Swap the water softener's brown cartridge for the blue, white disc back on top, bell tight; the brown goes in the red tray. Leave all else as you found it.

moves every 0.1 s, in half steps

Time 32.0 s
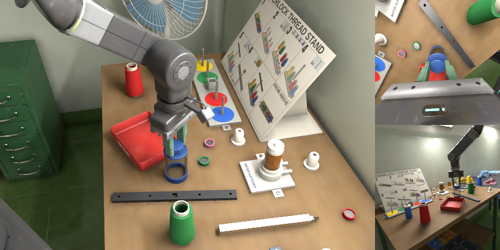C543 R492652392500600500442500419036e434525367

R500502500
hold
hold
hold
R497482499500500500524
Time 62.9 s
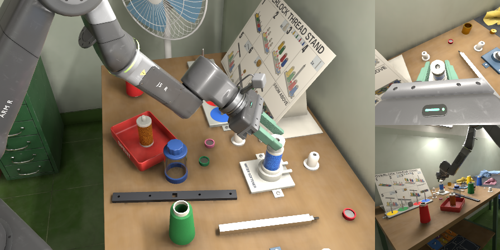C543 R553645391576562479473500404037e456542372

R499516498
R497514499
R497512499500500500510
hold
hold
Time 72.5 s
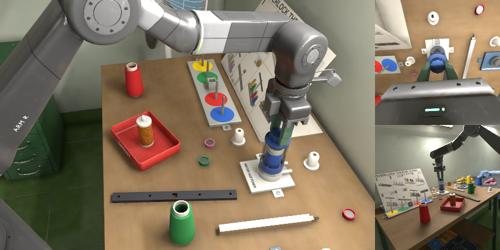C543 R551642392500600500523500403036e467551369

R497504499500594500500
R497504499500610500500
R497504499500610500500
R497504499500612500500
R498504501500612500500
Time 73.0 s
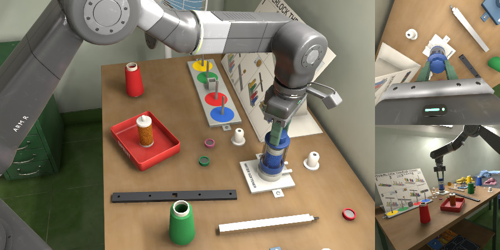C543 R551642392500600500433500426036e467551369

R498504501500612500500
R498504501500612500500
R498504501500610500500
R498504501500610500500
R498504501500612500500
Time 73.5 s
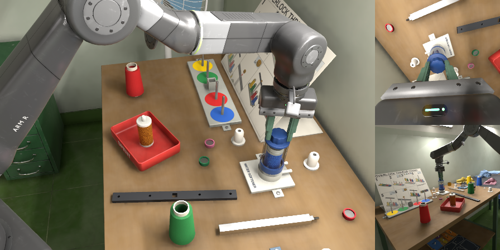C543 R551643391500600500402500520036e467551369

R499504503500612500500
R499504503500612500500
R501504502500612500500
R501504502500612500500
R501504502500612500500
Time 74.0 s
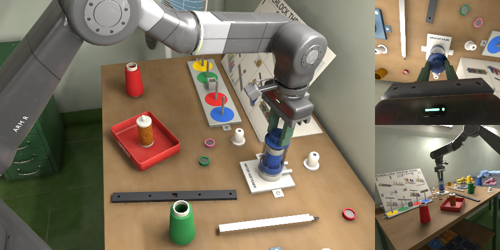C543 R551643392499600500469500595036e467551370

R500504500500612500500
R500504500500610500500
R500504500500610500500
R500504500500612500500
R500502500499612498500
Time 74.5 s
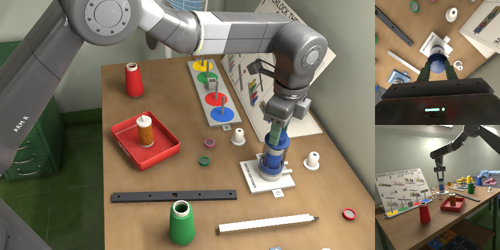C543 R551643392499600500566500575036e467551369

R500502500499612498500
R499502498500612500500
R499502498500612500500
R499500498500612500500
R499500498500612500500
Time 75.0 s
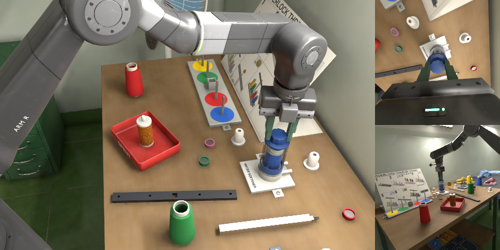C543 R551643392500600501598500480036e467551369

R499500498500612500500
R499498498500604500500
R497498499500564500500
R497498499500522500500
hold
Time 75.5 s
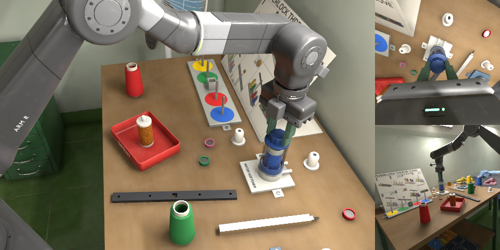C543 R551643392500600501561500421036e467551369

hold
R497498499500500500510
hold
hold
hold
R497498499500476500500
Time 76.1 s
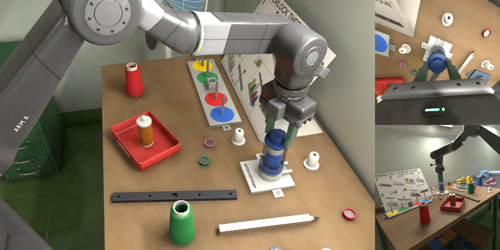C543 R551643392500600500563500423046e467551369

R497498499500432500500
R497498499500400500500
R497498499500390500500
R497498499500390500500
R497498499500390500500
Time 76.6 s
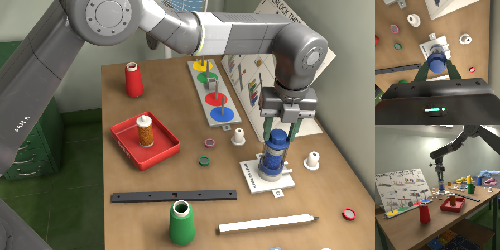C543 R551643392500600500600500506046e467551369

R496498500500390500500
R496498500500390500500
R498498501502390499500
R498498501502390499500
R497498499500390500500
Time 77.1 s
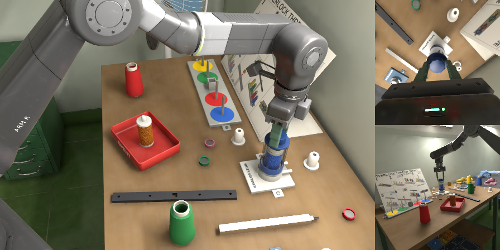C543 R551643392500600500545500589046e467551369

R497498499500390500500
R497498499500390500500
R497498499500390500500
R497498499499390498500
R497498499499390498500
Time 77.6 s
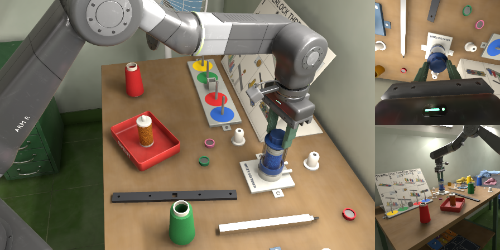C543 R551643392500600500445500584046e467552369

R496496500500390500500
R497496499500390500500
R497498499500416500500
R497498499500460500500
hold
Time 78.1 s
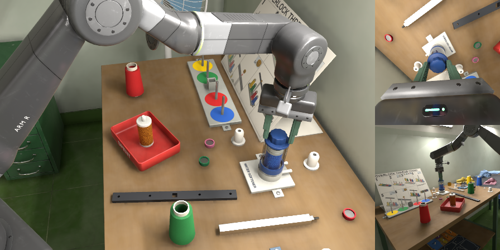C543 R551643392500600500404500528046e467551369

hold
R497498499500500500480
hold
hold
hold
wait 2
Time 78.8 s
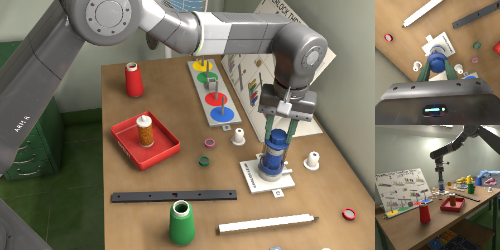C543 R551643392499600500404500528036e467551370

R498498501499526498500
R498498501499570498500
R498498501499600498500
R500498500499610498500
R500498500499610498500
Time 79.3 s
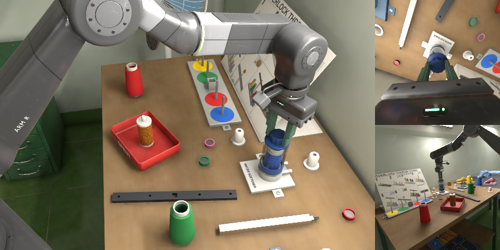C543 R551643392499600500442500581036e467552369

R500498500499610498500
R500498500499610498500
R500498500499610498500
R500498500500612500500
R500498500498612501500
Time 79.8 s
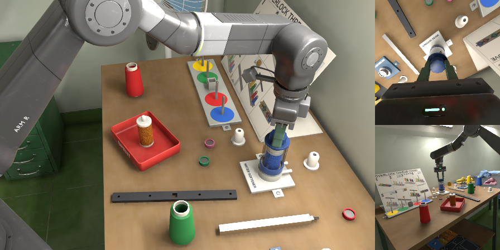C543 R551644392499600501541500591036e467551369

R498498501498610501500
R498498501497610499500
R500498500498610501500
R500498500498610501500
R500498500500610500500
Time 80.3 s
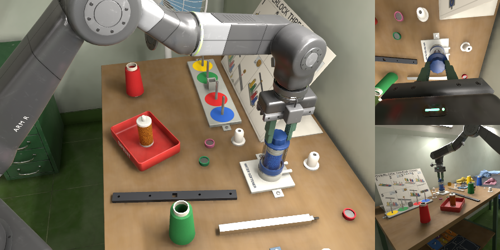C543 R551644392500600500599500511036e467551369

R498498501500612500500
R498498501500612500500
R498498501500610500500
R500498500500584500510
R500498500500542500500
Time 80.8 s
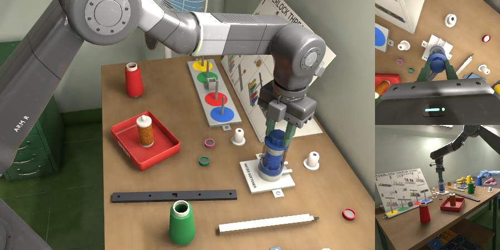C543 R551644392500600500565500424036e467551369

hold
hold
R496498500500474500500
R496498500500430500500
R497498499500400500500
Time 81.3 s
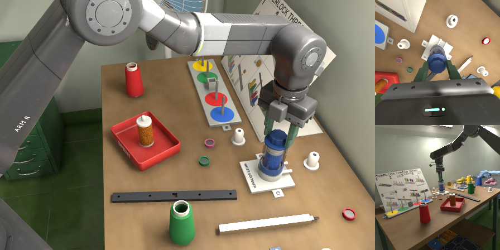C543 R551644392500600500578500438046e467551370

R497498499500392500500
R497498499500390500500
R496496500500390500500
R497496499500390500500
R497498499501390502500
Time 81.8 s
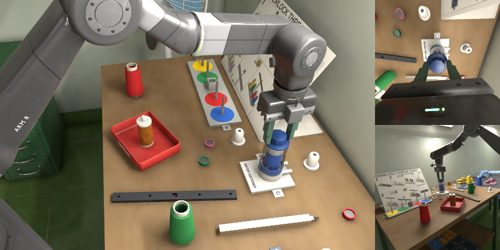C543 R551644392500600500593500536046e467551369

R497500499501390502500
R497498499500390500500
R497496499500390500500
R497498499500390500500
R497500499500390500500
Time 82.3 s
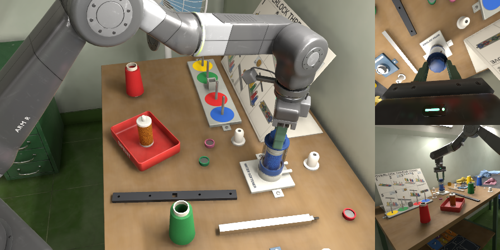C543 R551644392499600500515500599046e468552369

R496498500500390500500
R497496502502390499500
R498496501502390499500
R497498499500416500500
R497498499500460500500
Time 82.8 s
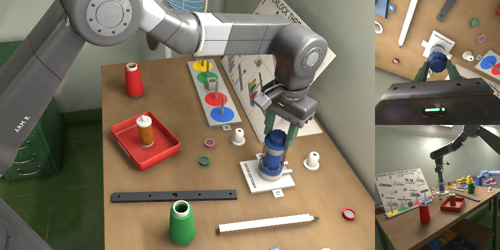C543 R551644392499600500427500569046e467552370

R497498499
hold
R497498499499500498480
hold
hold
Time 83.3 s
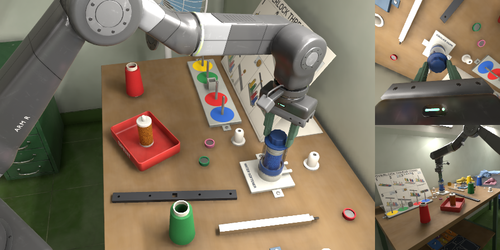C543 R551644392500600500424500565046e467551370

hold
hold
hold
R497498499500524500500
R497498499500566500500
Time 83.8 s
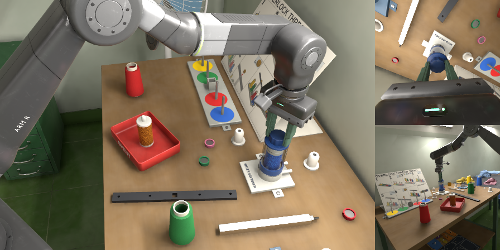C543 R551644392500600500434500575036e467551370

R497498499500596500500
R497498499500606500500
R497498499500606500500
R497498499500606500500
R498498501500606500500
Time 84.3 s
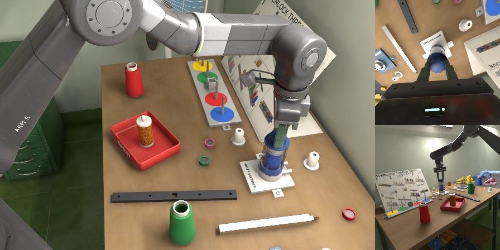C543 R551644392500600500527500596036e467552369

R498498501500606500500
R498498501500606500500
R498498501500604500500
R498498501500604500500
R498498501500606500500
